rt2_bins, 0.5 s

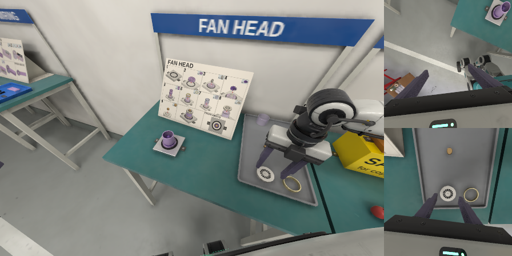R 312 -319 859, 0 1 -100, -64 -77 -1, 67. L 304 356 1085, 0 0 -100, 0 -100 0, 128. Base. Head -10 45. Camera 150 -14 1271, 70 -12 -71, -17 -99 0

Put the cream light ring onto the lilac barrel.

0 95 74 112 128 128 128 121 128 128 128 128 128 128 0 128 128 128 128 128
